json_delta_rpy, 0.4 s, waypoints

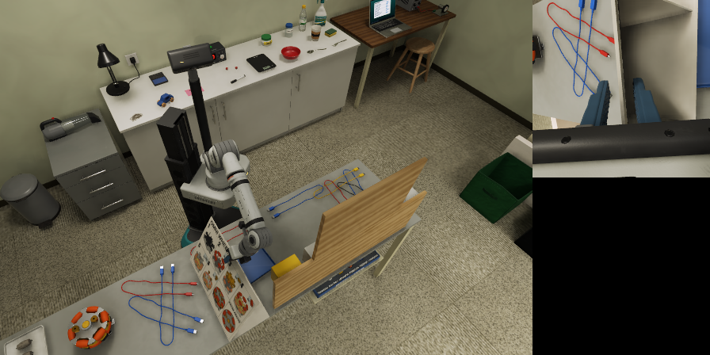R 352 -500 256, -53 -16 -83, 56 67 -49, 26. Base. Camera 675 -973 1481, -21 59 -78, 95 33 -1

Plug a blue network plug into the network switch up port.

{"arm": {"position": {"x": -0.2, "y": 0.3, "z": 0.1}, "rotation": {"roll": 0.1, "pitch": -0.4, "yaw": 0.0}, "grip": 0.73}}
